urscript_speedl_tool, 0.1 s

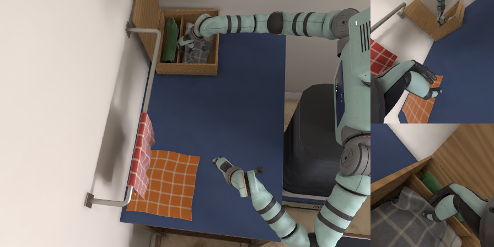R -113 1311 901, 1 100 4, -99 1 12, 17, tips 13 24 104, 18 54 105, 4 54 105. L 25 1242 333, -9 99 10, 67 14 -73, 20, tips 13 -23 104, 17 -55 105, 4 -56 105. Base. Camera 1364, -8 92 38, 100 9 0

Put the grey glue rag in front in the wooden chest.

speedl(in_tool([0.001, 0.015, -0.020, -0.04, 0.00, 0.00]), a=5) # right
rq_move(198) # right
set_thumb([0.000, 0.000, 0.000]) # right
set_index([0.000, 0.000, 0.000]) # right
set_middle([0.000, 0.000, 0.000]) # right
speedl(in_tool([0.000, 0.000, 0.000, 0.00, 0.00, 0.00]), a=5) # left
rq_move(192) # left
set_thumb([0.000, 0.000, 0.000]) # left
set_index([0.000, 0.000, 0.000]) # left
set_middle([0.000, 0.000, 0.000]) # left
set_base([0.000, 0.000, 0.00])
